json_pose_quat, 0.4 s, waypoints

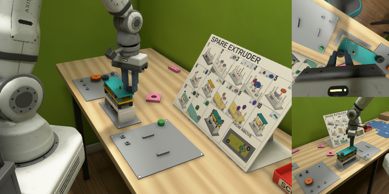R 372 -213 127, 0 0 -100, 36 93 0, 24. Base. Camera -485 -404 568, 87 14 -48, 16 -99 0
{"arm": {"position": [0.372, -0.213, 0.127], "rotation": [0.001, 0.185, 0.983, -0.002], "gripper": 0.024}, "base": [0.000, 0.000, 0.000]}

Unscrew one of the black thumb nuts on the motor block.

{"arm": {"rotation": [0.002, -0.173, 0.985, -0.002], "gripper": 0.018}}
